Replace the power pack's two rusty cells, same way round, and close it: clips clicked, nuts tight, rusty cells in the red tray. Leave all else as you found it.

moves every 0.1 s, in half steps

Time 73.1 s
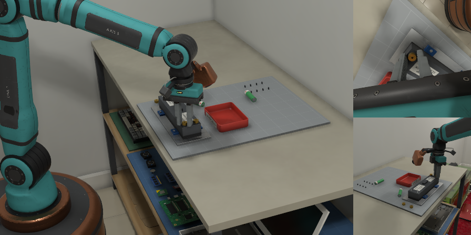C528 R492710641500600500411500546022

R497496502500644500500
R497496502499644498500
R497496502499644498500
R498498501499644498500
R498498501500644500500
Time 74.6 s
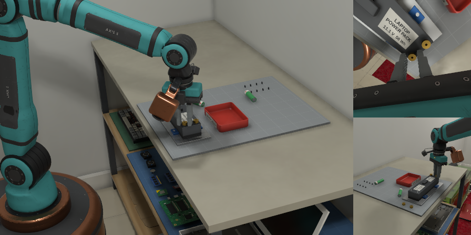C528 R492710641500600500594500466022

R498498501498644501500
R498498501500644500500
R498496501500644500500
R498496501500644500500
R498496501501604502478
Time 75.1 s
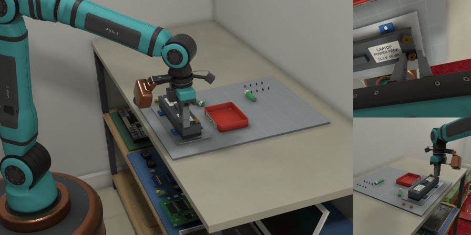C528 R492710641500600500521500402022

R498498501500520500500
R498498501500436500500
R498498501500382500500
R498498501500360500500
R498498501500356500500
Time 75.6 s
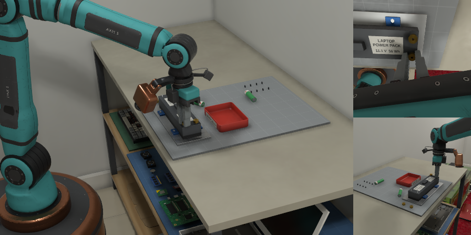C528 R492710641500600500565500424014

R498498501500354500500
R498498501500354500500
R498498501502354499500
R498498501502354499500
R498498501502356499500
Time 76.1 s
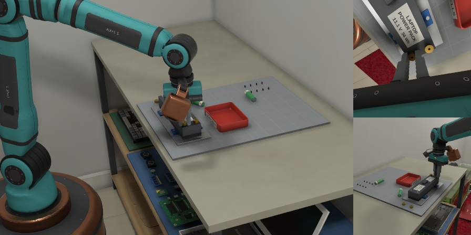C528 R492710641500600500599500515014

R498498501500356500500
R498498501499356498500
R498498501499354498500
R498498501502354499500
R498498501502354499500
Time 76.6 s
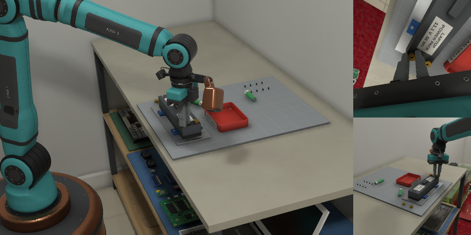C528 R492710641500600500540500592014

R498498501502354499500
R498498501502354499500
R498498501502354499500
R498498501502356499500
R498498501502356499500
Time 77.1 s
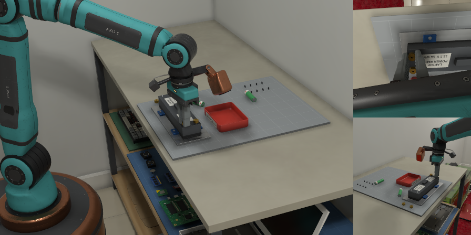C528 R492710641500600500452500588014

R498498501502356499500
R498498501500354500500
R498498501500354500500
R498498501500354500500
R498498501500354500500
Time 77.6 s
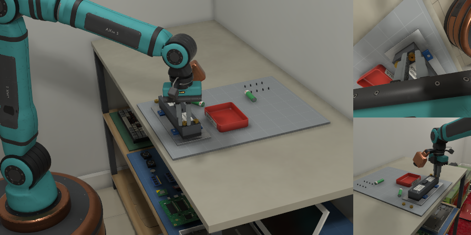C528 R492710641500600500400500495014

R498498501500354500500
R498498501500354500500
R498498501500358500500
R498498501500392500500
R498498501500436500500
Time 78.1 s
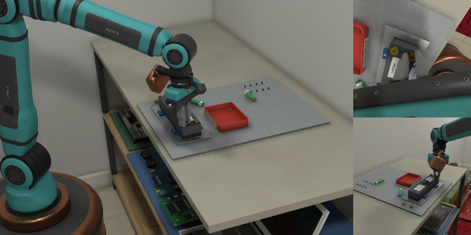C528 R492710641500600500444500417014

hold
hold
hold
hold
R498498501500544500510
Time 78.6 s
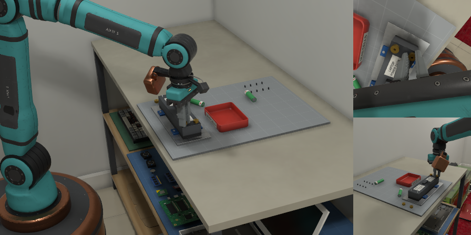C528 R492710641500600500449500414014

R498498501500590500508
R498498501500628500500
R498498501500640500500
R498496501500644500500
R498496501500646500500
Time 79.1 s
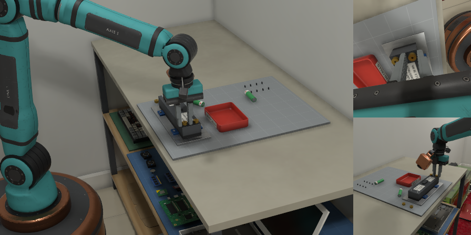C528 R492710641500600500401500483022

R498496501500646500500
R497498502500646500500
R497498502500644500500
R497498502500644500500
R498498501499644498500
